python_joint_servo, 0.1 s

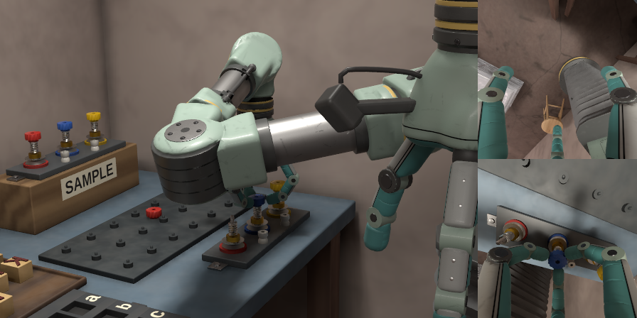R joints 77 25 81 127 38 139 140, 138 -554 59, 0 1 -100, -96 -26 0, 29, tips 0 -23 131, 20 10 133, -19 13 132. L joints 116 25 -86 98 -108 126 -58, 444 87 258, 0 0 -100, 0 -100 0, 142, tips 0 82 147, 71 -41 147, -71 -41 147. Torso joints 252. Base. Camera 826 362 468, -56 -78 -28, -81 59 -2
right.servo_j([1.348, 0.441, 1.422, 2.212, 0.656, 2.427, 2.451])
right.gripper.move(0.029)
right.move_thumb(0.000, -0.023, 0.131)
right.move_index(0.020, 0.010, 0.133)
right.move_middle(-0.019, 0.013, 0.132)
left.servo_j([2.031, 0.436, -1.509, 1.702, -1.890, 2.192, -1.018])
left.gripper.move(0.142)
left.move_thumb(0.000, 0.082, 0.147)
left.move_index(0.071, -0.041, 0.147)
left.move_middle(-0.071, -0.041, 0.147)
torso.move(0.252)
base.move(0.000, 0.000, 0.000)

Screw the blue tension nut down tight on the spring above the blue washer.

right.servo_j([1.441, 0.425, 1.459, 2.210, 0.771, 2.221, 2.021])
right.gripper.move(0.030)
right.move_thumb(0.000, -0.024, 0.131)
right.move_index(0.020, 0.009, 0.132)
left.servo_j([2.028, 0.437, -1.508, 1.705, -1.891, 2.190, -1.015])
torso.move(0.254)
